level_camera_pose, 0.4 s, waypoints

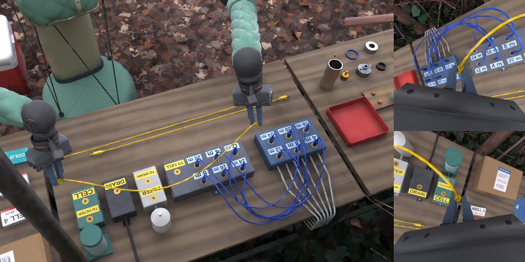R -374 1072 500, 6 91 -41, -62 -29 -73, 13. L 209 1072 705, 22 90 -37, -93 31 19, 13. Camera 1305, 2 85 53, 100 -2 0
R407768375506591459438471427013 L552768426522590463407531519013

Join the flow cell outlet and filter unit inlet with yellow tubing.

R413764360522577440414485450000 L544763408522577439402515485000
